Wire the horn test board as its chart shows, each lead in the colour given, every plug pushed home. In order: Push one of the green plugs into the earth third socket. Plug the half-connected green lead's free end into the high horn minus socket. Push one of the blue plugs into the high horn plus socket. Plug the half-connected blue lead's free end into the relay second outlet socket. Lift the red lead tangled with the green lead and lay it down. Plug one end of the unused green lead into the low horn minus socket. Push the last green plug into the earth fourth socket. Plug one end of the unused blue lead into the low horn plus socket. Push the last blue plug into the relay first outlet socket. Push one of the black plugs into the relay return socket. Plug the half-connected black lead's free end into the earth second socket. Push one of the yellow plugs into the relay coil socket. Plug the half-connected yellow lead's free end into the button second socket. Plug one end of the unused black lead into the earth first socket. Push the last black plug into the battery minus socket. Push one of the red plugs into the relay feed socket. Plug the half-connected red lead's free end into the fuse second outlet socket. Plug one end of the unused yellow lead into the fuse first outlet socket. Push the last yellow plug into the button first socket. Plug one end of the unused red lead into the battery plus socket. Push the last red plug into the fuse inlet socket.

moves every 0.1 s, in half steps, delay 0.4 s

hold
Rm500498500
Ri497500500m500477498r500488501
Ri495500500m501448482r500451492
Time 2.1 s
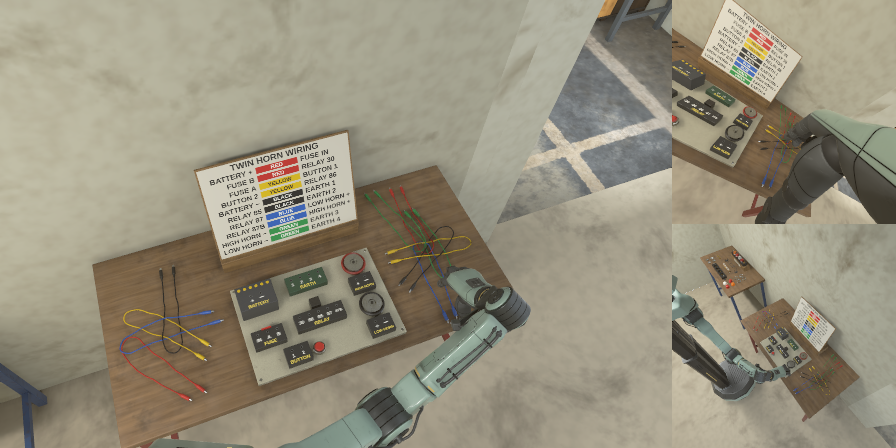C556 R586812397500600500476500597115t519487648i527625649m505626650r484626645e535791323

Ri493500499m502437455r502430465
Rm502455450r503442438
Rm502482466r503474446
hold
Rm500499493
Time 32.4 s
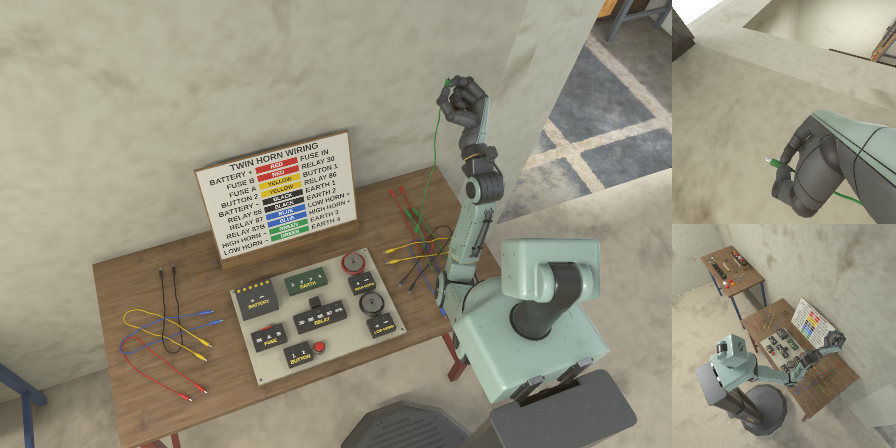C556 R574719495425462554562489577000t522542629i525564631m508554575r486552567e593831416

hold
hold
hold
hold
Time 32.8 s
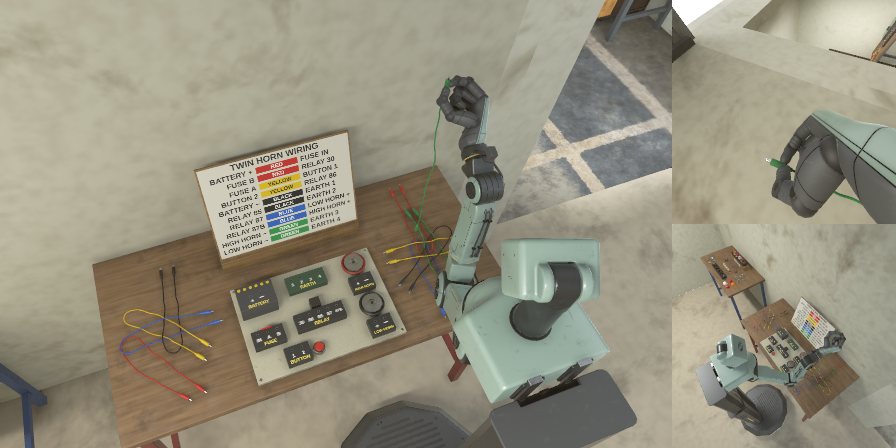C556 R574719495425462554562489577000t522542629i525564631m508554575r486552567e593831416

hold
hold
hold
hold
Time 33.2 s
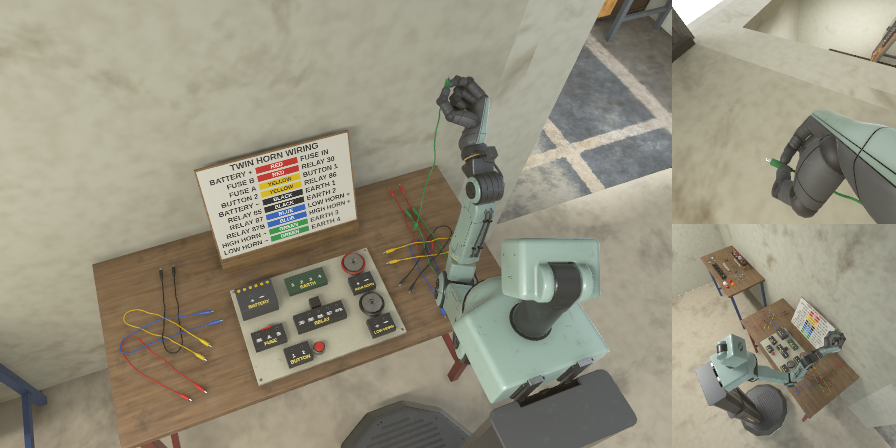C556 R574719495425462554562489577000t522542629i525564631m508554575r486552567e593831416

hold
hold
hold
hold
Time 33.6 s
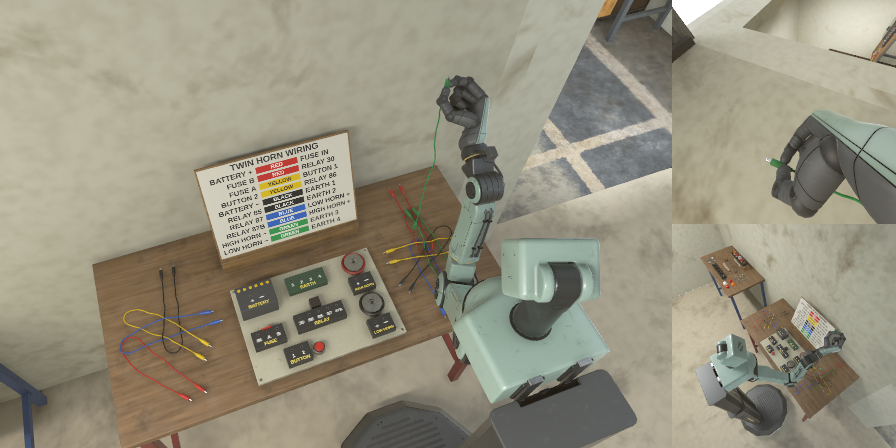C556 R574719495425462554562489577000t522542629i525564631m508554575r486552567e593831416

hold
hold
hold
hold
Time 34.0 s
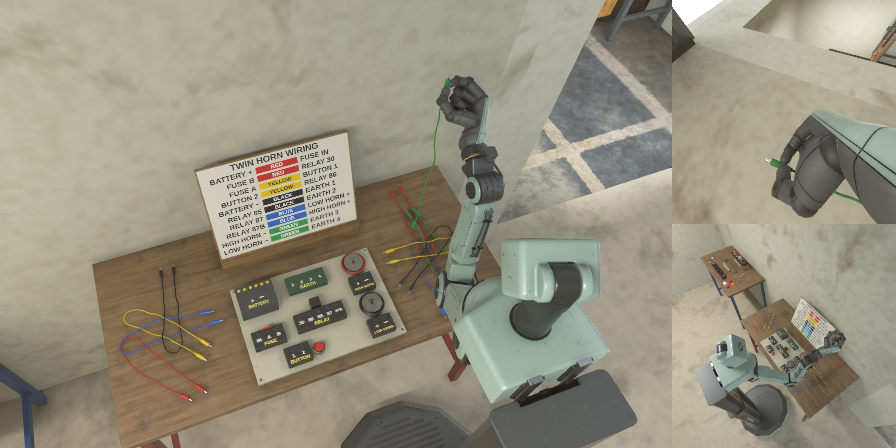C556 R574719495425462554562489577000t522542629i525564631m508554575r486552567e593831416

hold
hold
hold
hold
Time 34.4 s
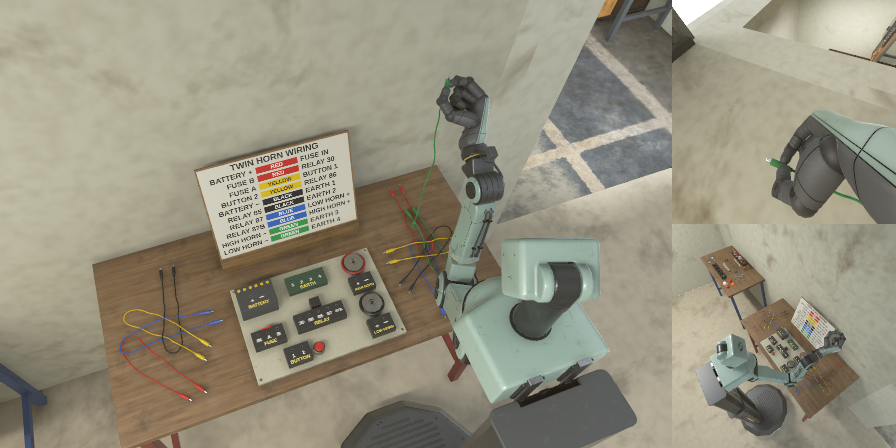C556 R574719495425462554562489577000t522542629i525564631m508554575r486552567e593831416

hold
hold
hold
hold
